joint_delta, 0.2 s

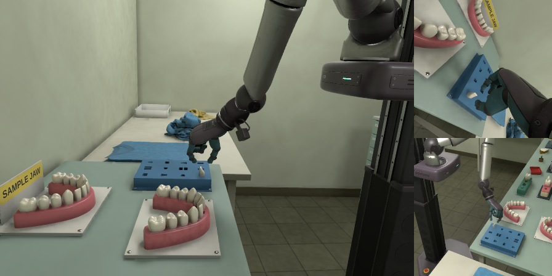R joints -37 73 -31 116 19 -30 6, 485 -42 85, 0 -44 -90, 100 0 0, 17, tips 15 24 124, 15 69 125, 7 43 74, -10 41 66, -22 39 59. Torso joints 917. Base. Camera 529 755 352, -7 -97 -24, -100 6 4

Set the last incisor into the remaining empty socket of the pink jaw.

R512549512469513485506501t500500500i500499500m500500500r500500499l501500500 B500500500
